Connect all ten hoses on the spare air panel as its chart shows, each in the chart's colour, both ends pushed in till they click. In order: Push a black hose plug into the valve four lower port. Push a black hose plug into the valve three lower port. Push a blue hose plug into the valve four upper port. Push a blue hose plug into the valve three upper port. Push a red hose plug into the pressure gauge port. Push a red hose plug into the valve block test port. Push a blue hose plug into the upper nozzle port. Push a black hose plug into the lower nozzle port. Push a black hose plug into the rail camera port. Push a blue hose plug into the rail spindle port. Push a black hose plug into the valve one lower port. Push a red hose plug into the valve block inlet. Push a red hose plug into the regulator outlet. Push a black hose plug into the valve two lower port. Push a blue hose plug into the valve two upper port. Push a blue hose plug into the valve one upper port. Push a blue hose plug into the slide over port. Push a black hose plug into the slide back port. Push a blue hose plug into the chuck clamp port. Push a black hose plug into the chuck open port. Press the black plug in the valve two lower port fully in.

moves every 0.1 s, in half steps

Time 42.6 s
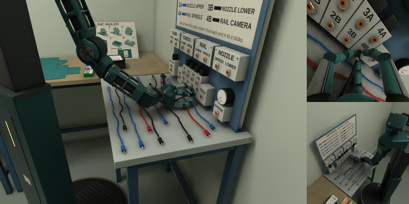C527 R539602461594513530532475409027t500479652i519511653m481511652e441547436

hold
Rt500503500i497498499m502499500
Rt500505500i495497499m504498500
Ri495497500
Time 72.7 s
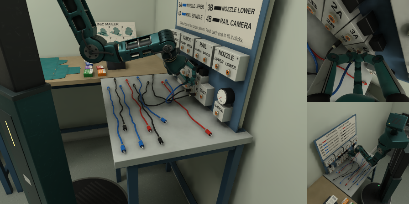C527 R540585461572569511547464420000t500489649i500500644m490506651e442547440

R512500503500500500500
R516498505
R519498506
hold
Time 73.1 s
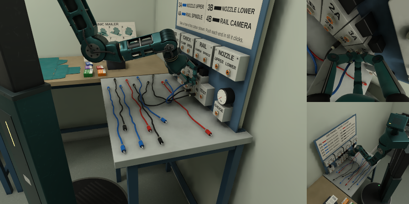C527 R541585461571570511547464419000t500489649i500500644m490506651e444546440

hold
R515500504
hold
Rm535480468
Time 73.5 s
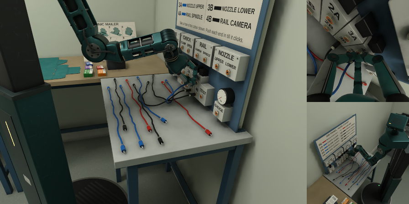C527 R541585461571570511548465419000t500489649i499500644m490506651e444546440

R511500502t500518489i487492489m527485478
R507500502t500503499i504502502m508495494
R507500502t500491503i517510508m494504501
Rt500489504i518510508m492505502
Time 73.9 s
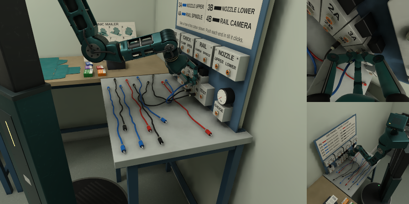C527 R542585462571569511547464419004t500487650i504502646m489506650e444547441

R501502502t500489503m491505502
R497502500500500497500t500496502i510506504m495503502
R497502500502498486500t500500501i510505504
R496506498505494474500t500501499i509505503
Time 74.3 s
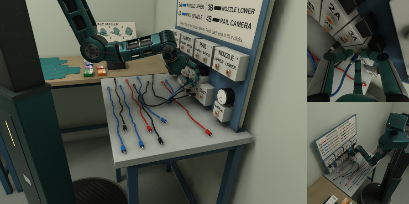C527 R541585462574566512546463419024t500478653i514508651m481511653e441547440

R494510499508492467500t500501499i509505503m501500500
R493510498508494467500
R493510498508494467500i506504502
R493510498506494465500
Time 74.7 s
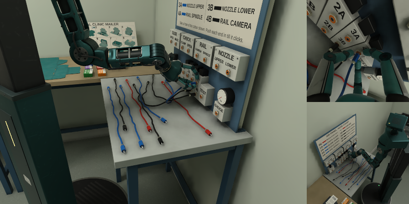C527 R541586461586546519541457420029t500479652i522513654m481511653e432550440

R492510496506494465500i499499499
R492510499508492467500i496498499
R493510498508492467500
R493510498508494467500i497498499
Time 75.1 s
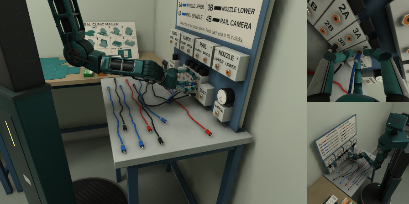C527 R539588461594523526534452419027t500479652i520512653m482511653e427550439

R495506496504498479500
hold
hold
Rt500502500i498499500m503498499
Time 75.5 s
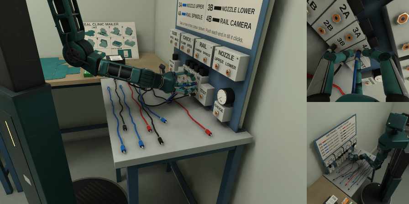C527 R539588461595514527530451418026t500479652i519511652m482511653e427550439

Rt500505500i496498500m505497499
Rm505497500
Rt500505500i496498500m504498500
Rt500505500i496498500m504498500
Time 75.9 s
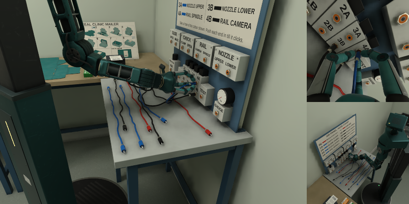C527 R539588461595514527530451418016t500484652i515509652m486508653e427550439

Rt500505500i496498500m505497500
Rt500505500i496498500m501500500
Rt500499500i496498500
Rt500508496i491495495m511494494
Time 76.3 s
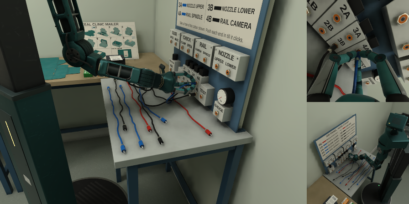C527 R539588461595514527530451418011t500487653i511507653m487507653e427550439

Rt500520488i477486483m526485482
Rt500526484i471483476m532482475
Rt500524485m531482476
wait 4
R497502500
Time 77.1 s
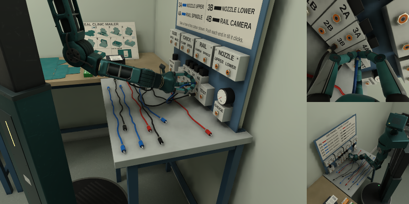C527 R539588461595514527530451418006t500489652i510506652m490506652e427550439

hold
hold
Rt500527483i469482474m533481472
Rt500529480i466480469m536479467
Rt500532477i463479464m539478462
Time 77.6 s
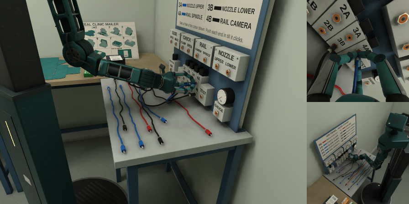C527 R539588461595514527530451418006t500489652i510506652m490506652e427550439

R501500502498502501500
R502498503500504503500
R508498504
R516500505t500530479i465480468m537479466
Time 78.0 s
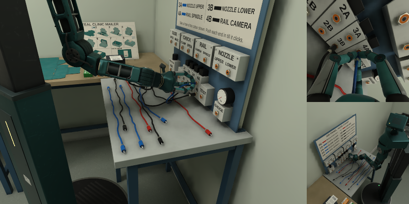C527 R539588461596515525529451418006t500489652i510506651m490506652e427551439

R522500506t500525484i471483476m531482474
R530498507t500527481i468481472m535480470
R534498509t500530478i465480467m537478465
R537498510t500532477i464479465m539478463
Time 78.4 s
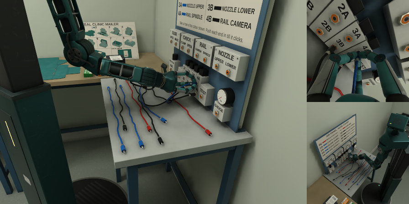C527 R541588461596515525529451418006t500490651i510506651m490506652e429550439

hold
Rt500531478i464479466
hold
R528500507
R518500504
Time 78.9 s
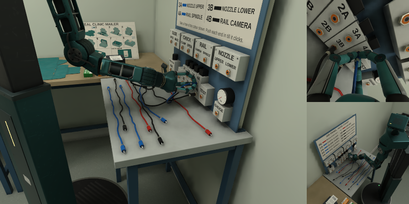C527 R541588461596515525529451418006t500490651i510506651m490506652e429550439

R508500501
R500500500
R493500498
R493500498
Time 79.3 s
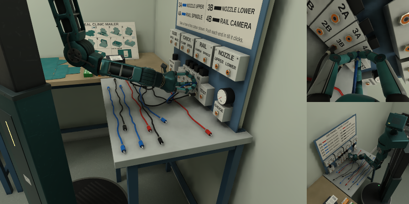C527 R540588461596515525529451418006t500490652i510506651m490506652e427550439

hold
hold
R497500500t500528480i467481470m535480468
R498500501t500513491i481489486m520488485
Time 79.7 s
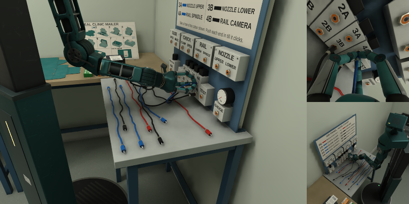C527 R540588461596515525529451418006t500489651i510506651m490506652e428550439

Rt500495499i502501499m499501498
Rt500488501i510506501m491505500
Rt500488502i511506502m490506501
R496498498m491505502
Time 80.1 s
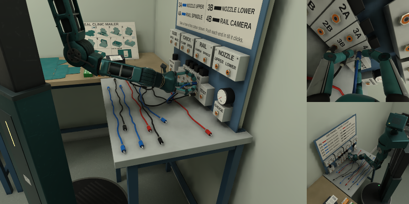C527 R540588461596515525529451418027t500477653i519511652m482511652e427550439

R484492495t500498501i503502501m497502501
R466486488
R446474485t500501500i499499500
R437462482500502503500
